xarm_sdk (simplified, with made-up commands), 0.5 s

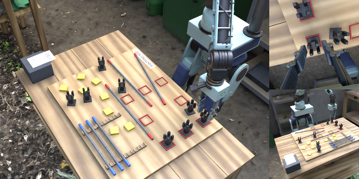R 354 304 934, 0 0 -100, -1 -100 0, 44. Base. Camera 1027 765 1893, -39 -55 -73, -82 57 0
arm.set_servo_cartesian([353.9, 303.8, 933.6, 180.0, -0.1, -0.3])
arm.set_gripper_position(271)
base.move(0.0, 0.0, 0.0)

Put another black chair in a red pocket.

arm.set_servo_cartesian([358.9, 267.8, 981.6, 180.2, -0.4, -7.9])
arm.set_gripper_position(290)
